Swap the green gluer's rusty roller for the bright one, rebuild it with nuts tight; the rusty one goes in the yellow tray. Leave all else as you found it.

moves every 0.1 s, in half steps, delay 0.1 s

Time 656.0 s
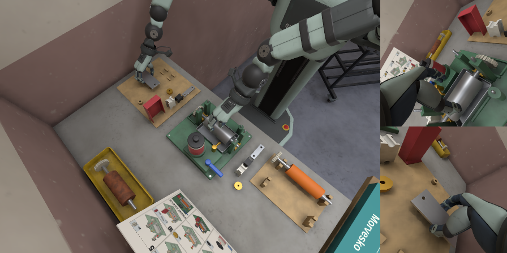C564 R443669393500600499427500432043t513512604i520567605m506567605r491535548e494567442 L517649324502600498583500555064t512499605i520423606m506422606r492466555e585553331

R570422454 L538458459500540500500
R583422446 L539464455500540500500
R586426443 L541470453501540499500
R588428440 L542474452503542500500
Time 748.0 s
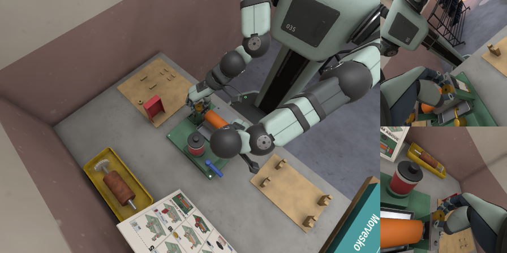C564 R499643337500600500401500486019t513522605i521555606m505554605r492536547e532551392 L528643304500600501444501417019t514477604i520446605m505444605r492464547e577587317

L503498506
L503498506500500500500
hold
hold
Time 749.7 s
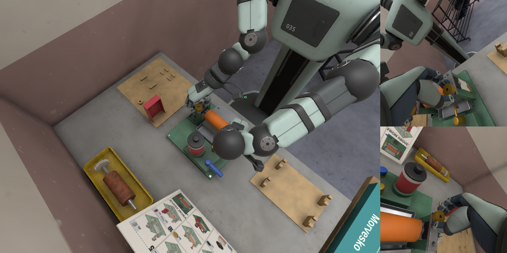C564 R498643337500600501404500471025t513519605i521558606m505557605r492535547e530550394 L527643305500600500457500410025t513480605i520443606m505442605r492464547e579585315

R500498506500396500500t500496500i499505500r500499506 L502496504500396500500r500502505
R500498506500390500500t500499500m501503500r500499506 L502494504500390500500t500502500i500497500r500502506
R499500504500388500500r500499505 L503496503503388500500
R500502503500388500500 L501498501503388500500r500500503
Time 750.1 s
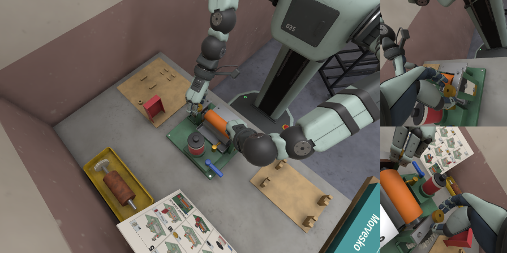C564 R499643337500600501451501413036t513515605i520563606m505563605r492534553e518547409 L527643305500600500532500405036t512485605i519436606m505437605r492466553e592570309

R499500501500388500500e442544533 L500498500500388500500e568448492
R500500503500388500500 L501498499499390501500
R500500503500386500500 L501498499499390501500r500500501
R501500501501388501500 L500498500500390500500
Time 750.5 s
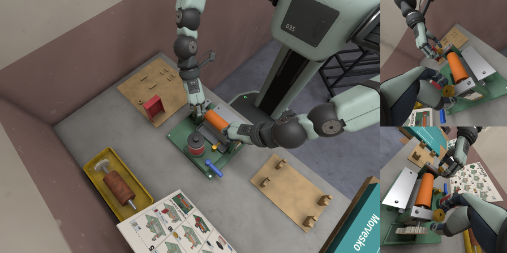C564 R499643337500600500542500409036t513515605i520563606m506563605r492534555e505556416 L527643305501600500596500471035t513485605i519436606m505437605r492466555e609555308

R503500503501388501500 L500500500500388500500
R503500503503388500500 L501500501500388500500
R504500504503390500500 L501500501500390500500
R506500503503390500500 L499500501500390500500
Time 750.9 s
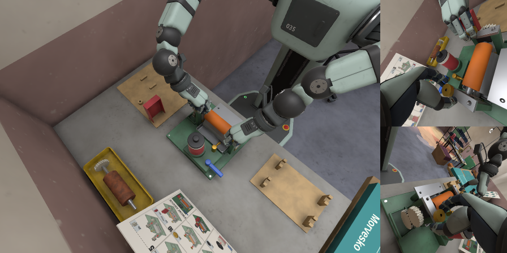C564 R498642337500600500592500461036t513515605i520563606m506563605r492534555e504566406 L528643305501600501591499542035t513485605i519436606m505437605r492466556e606549315

R506500503501388501500 L497500500500388500500
R506500503501390501500 L499500501500390500500
R506498503503420500500 L500500503500418500500
R506498503503464500500 L502500504500462500500
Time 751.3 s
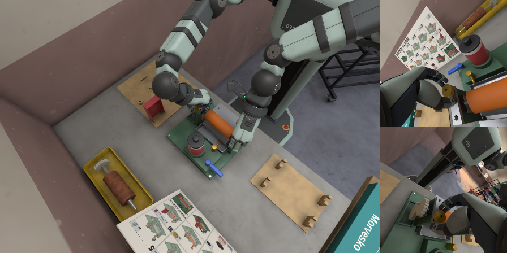C564 R498643337500600500590500544036t513515605i520563606m506563605r492534555e511588388 L527643304499600501528500596035t513485605i519436606m505437605r492466556e586550333

R506496503 L502500504
hold
L500500503499500499500
L501500501
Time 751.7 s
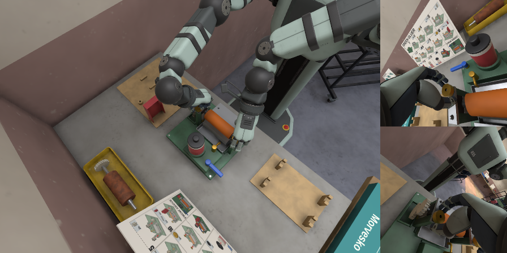C564 R499642337500600500588500547036t513515605i520563606m506563605r492534555e511588387 L527643305500600500524500597035t513485605i519436606m505437605r492466556e585551334

Rt500503500i500497500m500497500 Lt500497500i501503500m500502500
Rt500506500i500494500m500495500 Lt500494500i501506500m500505500
Ri500494500m500495500 Li500506500
Rt500505500i500493500m500495500 Lt500495500i500507500m501505500
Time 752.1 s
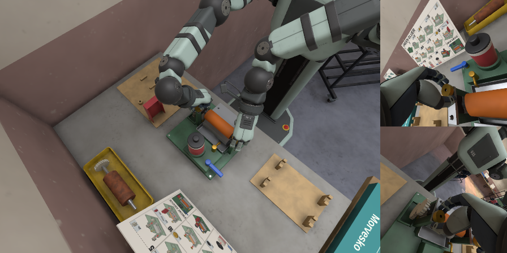C564 R498643337500600500588500547028t513519605i520560606m505560605r492534555e512588387 L527643305500600500524500597028t513481605i520440606m505440605r492466556e585551334

Rt500505500i500493500m500495500 Lt500495500i500507500m501505500
Rt500500499i500493500m500494500 Lt500495500m500501500
Rt500502499i500497499m500499499 Lt500496499i499503499m500503499
Rt500509498i499495498m500497498 Lt501489497i499506498m499506498r500500498
Rt501516496i499493497m499495497r500500498 Lt501488496i498507497m500507497
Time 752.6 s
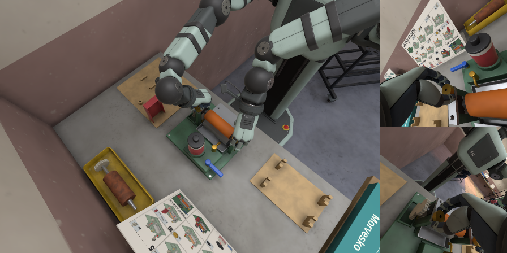C564 R499643337500600500588500547022t513520604i520555606m506556605r492534555e511588387 L527643305500600500524500597021t513478605i520445606m505442606r492466555e585551334

Rt502519495i498490497m499492497 Lr500500497
R504498504500504500500r500500497 L501498501500504500500t501487497i499508498m500508498
R504498504500518500500 L503498503500518500500t502487497m500508498r500500498
R503500503499538501500t501514496i499491497m500494498r500500498 L503498503500538500500r500500498
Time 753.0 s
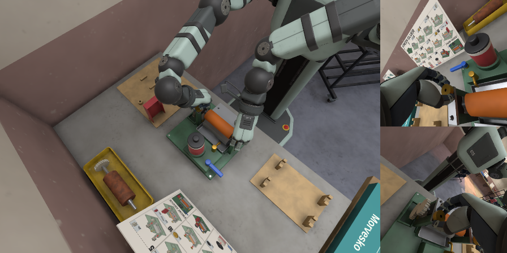C564 R498643337500600501590500545020t513522604i520554606m505555605r492534553e511588387 L527643305500600500527500596020t512477604i520446605m505443606r492466552e585551334

R502500504497572500500t501512497i499493498m500495498r500500498 L503498503501572501500
R500500503499598499500r500500498 L501498501501598501500t500488497r500500498e575492425
R500500503499610499500t502514497i498492498m500494498r500500498 L503498503499610501500t500486496m500508497r500500498
R499500501499612499500t503515496m500492498r500500498e487418573 L501496501499610501500t500484495i498508497m500509496r500500498
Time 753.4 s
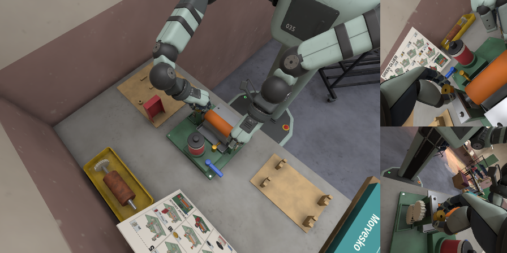C564 R499643337500600501599500489020t512522604i520554606m505556605r492534550e506577396 L527643305501600501575499566019t514477605i521447606m505444606r492466550e596547324

R497498503499614499500t503517495i498490497m500492497r500501498 L501496501499610501500t500483494m499510496r500499498
R497498503497612500500 L500496503500612503500
R497500503497612500500 L499496501500614503500
R496498504497612500500r500501499 L499496501499612501500i499508498m500509497r500499499
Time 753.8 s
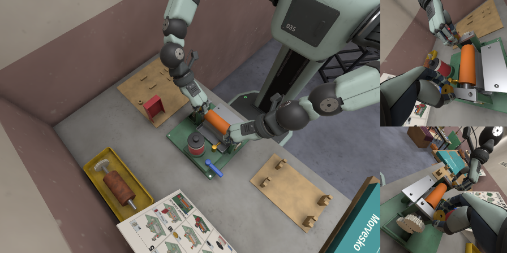C564 R499643337500600500549500413020t512523604i520555606m505556605r492535548e505557414 L527644305500600501598500478018t514477604i520447605m504445605r492465548e609554309

R496498504500610500500 L499494501499612501500
R497498503500610500500e532466495 L499496501500612500500
R497498503499612501500 L499496504499612499500t497483495
R497498503497612500500 L499496504497612500500
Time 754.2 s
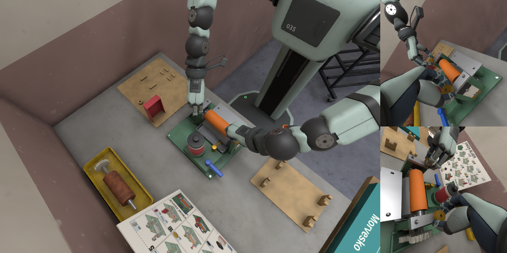C564 R499643337501600501478501402020t513523604i520555606m505556605r492535547e510550416 L528644305500600501558501419018t515477604i520447606m504445606r492464547e602562307

R499498501497610500500 L499496504499612501500
R499498501500610500500 L497496506500612500500
R499498501500612500500 L497498506499612499500
R500496503499602501500 L496498507497602500500t496482494e430580549
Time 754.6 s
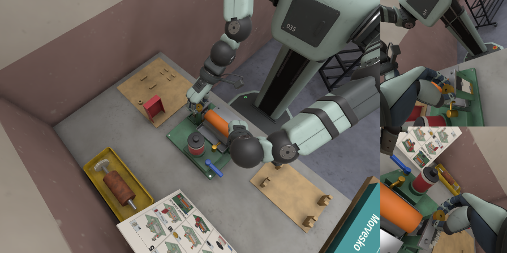C564 R499643337501600501409501459020t513522604i520554606m505555605r492535547e528548397 L528643305500600501468501405018t515477604i520447606m504445606r492464547e582583312

R502496504499562501500 L497496509499560499500e457544537
L499496510499522499500e482522516
Rt501511497i499492497m500494498r500501499 Le493512505
hold
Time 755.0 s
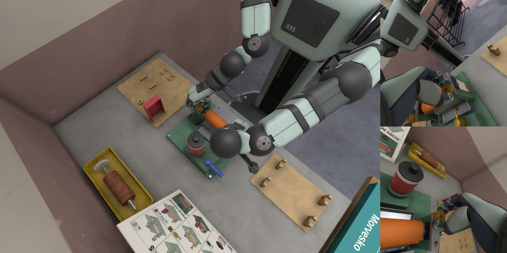C564 R499643337500600501401500486020t512523604i520554606m505556605r492535547e532551391 L528643304500600501444501417018t514476604i520446606m505444606r492464547e577587316

Lt496484495m501509496
Ri498492498
L503498506500500500500
hold
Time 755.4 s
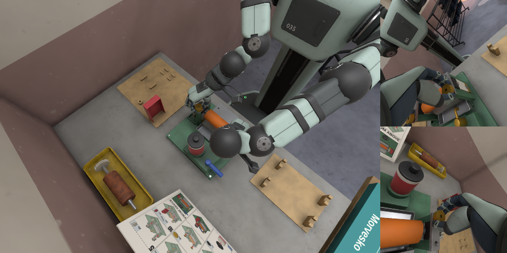C564 R499643337500600501401500485020t512522604i520555606m505556605r492536546e532551391 L528643304500600501443500418019t514477604i520447606m506444606r492464547e577588316

hold
hold
hold
L503498506500500500500
hold
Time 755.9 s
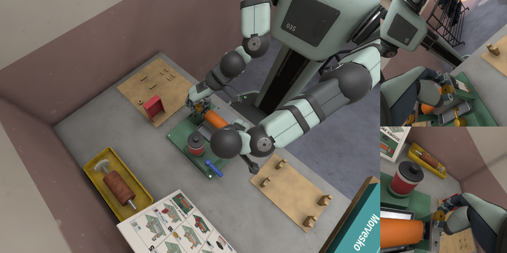C564 R499643337500600501401500485020t512522604i520555606m505556605r492536546e532551391 L528643304500600501443501418019t512477604i520447606m506444606r492464547e577588316

hold
L503498506
Rt501508499i499494499m500496499 Lt499489497i499505499m499507498
Rt500502500i500499500m500499500 L499496510499498499500t500497500i500501500m500502500
R500498503t500499500i500501500m500501500 L496496510499496499500t500501500i500499500m500499500
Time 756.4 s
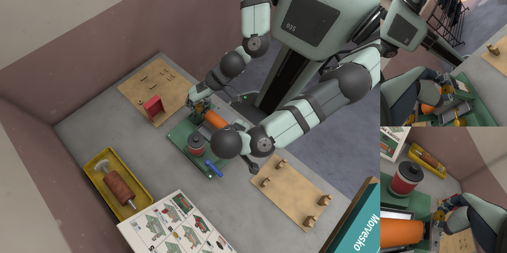C564 R499643337500600501401500485021t512522605i520555606m505556605r492536546e532551391 L528643304500600501443501418019t512477604i520447606m506443606r492464547e577588316

R500498503500496500500 L496496510499494501500e497498503
R500498503499490499500t500499499i500501499m500501499 L497498509499490501500t499500499i499499499m500499499e501488501
R499498504499480499500t500499500 L500498506500480500500t499500500m500499500
R499498504500462500500t500496500i500504500m500504500 L500498506500462500500t499503500i499498500m500496500
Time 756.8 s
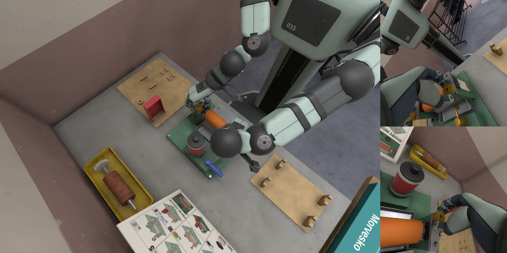C564 R499643337500600500402500482024t512520604i520556606m505557605r492536546e532550392 L527643305500600501447500415023t512479605i521444606m506442606r492464547e577586316

R499498504501430501500t500494500i500508500m500506500r500499503 L502498504500430500500t500507500i499492500m500493500r500501503
R500500503500404500500t500494500i500506500m500505500r500498505 L503496503500404500500i499491500m500495500r500502505
R502498504500392500500t500498500r500498506 L503496503500390500500t501503500i500495500m500498500r500502505
R500498506500388500500r500499505 L503496503500388500500r500501505
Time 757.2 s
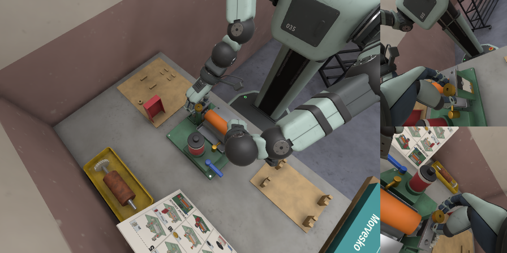C564 R498643337500600501422501438035t512515604i520563606m505563605r492535549e524546403 L527643305500600500493500400035t512485605i520437606m506436606r492465550e586576310

R499500504500388500500t500501500r500499504 L501496501501388501500
R499500501500388500500r500500503 L500498500501388501500t500499500i500501500
R500500500500388500500t500501500 L500498500501390501500r500500501
R501500501500388500500 L501498499500390500500
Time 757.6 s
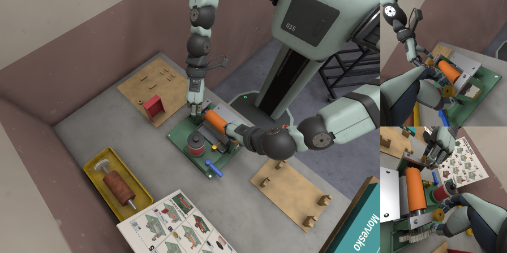C564 R499643337500600501493501400036t512515604i520563605m505563605r492534555e510550416 L527643305500600500570500429036t513485605i520436606m506436606r492467555e603561306

R503500503500388500500 L501498499500390500500
R503500503500388500500 L501498501500390500500
R503500503501388501500 L501500501500388500500
R503500503503388500500 L500500500500388500500
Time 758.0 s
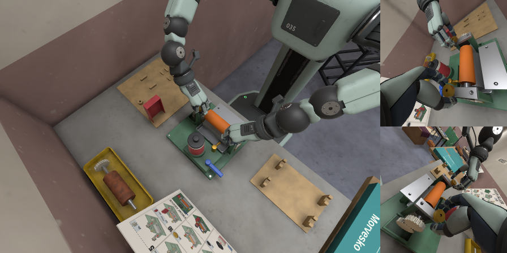C564 R499643337500600500570500428035t512515604i520563605m505563605r492534555e505560410 L527643305501600501600499504035t513485605i520437606m506436606r492467555e609552310

R503500503503388500500 L499500501500390500500
R504500504501390501500e516594427 L499500501500390500500
R504500504501390501500e534588425 L497500500500388500500
R506498503503402500500 L500500503500400500500
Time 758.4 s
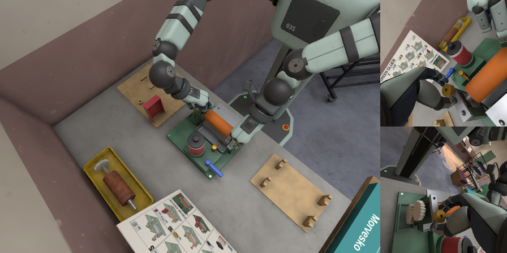C564 R498643337500600499600500504035t512516604i520563605m505563605r492534555e506578395 L527643304500600501565499576035t513485605i520437606m506436606r492467555e595547324

R507496501503446500500 L502500504500444500500
R506496503501484501500 L503500503500482500500
hold
L500498503
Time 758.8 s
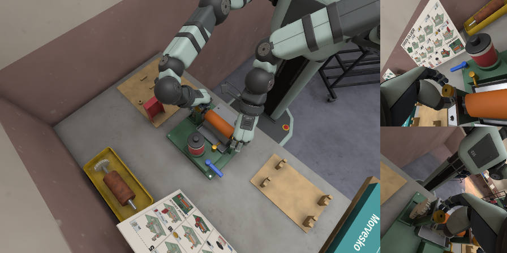C564 R498643337500600500588500548035t512516604i520563605m505563605r492534555e511588387 L527643304499600501524500597035t513485605i520437606m506437606r492467555e585551333

hold
Rt500502500i500497500m500498500 Lt500497500i500503500m499503500
Rt500505500i500495500m500495500 Lt500495500i500506500m499506500
Ri500495500 Lt500495500i500506500
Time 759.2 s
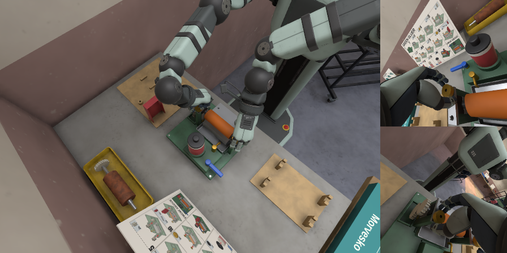C564 R498643337500600500588500548035t513516604i520563605m505563605r492534555e512587387 L527643305500600500524500597034t513484605i520437606m506437606r492467555e585551333

Rt500504500i500494500m500495500 Lt500495500i500506500m500506500
Rt500504500i500494500m500495500 Lt500495500i500506500m500506500
Rt500499500i500494500m500495500 Lt500501500i500506500m500504500
Ri500494500m500495500 Lt500497499i500502499m500502499
